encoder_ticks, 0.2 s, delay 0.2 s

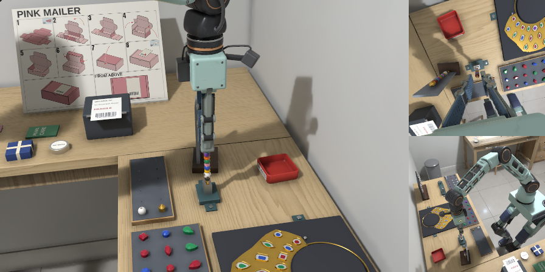R joints 15 39 34 76 -22 72 27, 596 60 146, -1 -1 -100, -11 -99 1, 24. Torso joints 322. Base. Camera 404 -637 594, 22 82 -52, 96 -27 -2
2217,2490,2437,2917,1799,2868,2351,24,322,0,0,2048

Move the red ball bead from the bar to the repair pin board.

2219,2490,2436,2929,1798,2854,2353,24,322,0,0,2048
